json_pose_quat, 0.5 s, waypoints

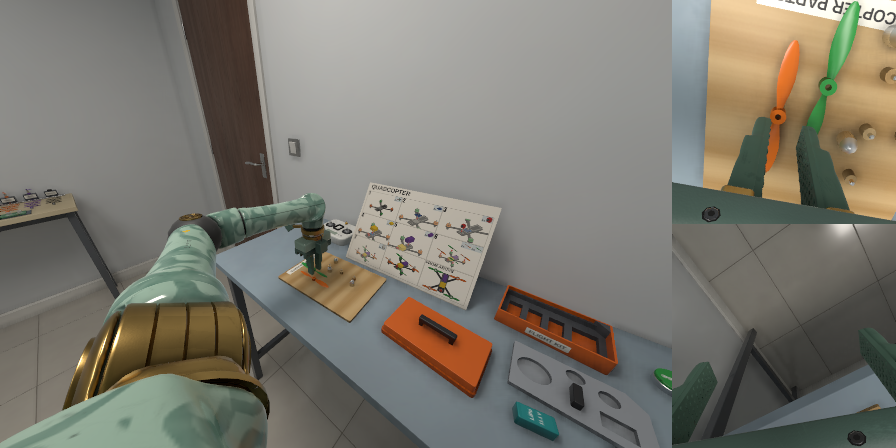R 398 -380 137, 0 0 -100, 0 100 0, 110. L 393 621 53, 0 0 -100, 94 34 0, 22. Base. Head 60 26. Camera 157 79 500, 45 78 -44, 86 -50 0
{"right": {"position": [0.398, -0.380, 0.137], "rotation": [0.000, -0.001, 1.000, -0.002], "gripper": 0.110}, "left": {"position": [0.393, 0.621, 0.053], "rotation": [0.000, -0.577, -0.817, 0.000], "gripper": 0.022}, "base": [0.000, 0.000, 0.000], "head": [1.044, 0.458]}

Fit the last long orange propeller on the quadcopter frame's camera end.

{"left": {"position": [0.388, 0.619, 0.022], "rotation": [0.000, -0.573, -0.820, 0.001]}, "head": [1.043, 0.458]}
